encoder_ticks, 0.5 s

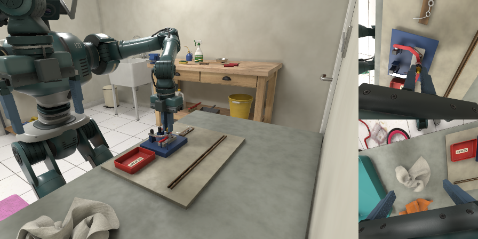R joints 116 48 -101 93 -72 98 -135, 477 -250 266, 0 0 -100, 0 100 0, 110. L joints 103 31 -113 97 -80 73 152, 473 132 92, 0 0 -100, 100 0 0, 12. Torso joints 378. Base. Camera 922 -444 413, -53 77 -37, 83 56 -3
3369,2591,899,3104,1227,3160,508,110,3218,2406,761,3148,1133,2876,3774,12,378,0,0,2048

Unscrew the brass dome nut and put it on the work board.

3369,2591,899,3105,1227,3160,508,110,3217,2405,760,3146,1133,2877,3789,7,378,0,0,2048
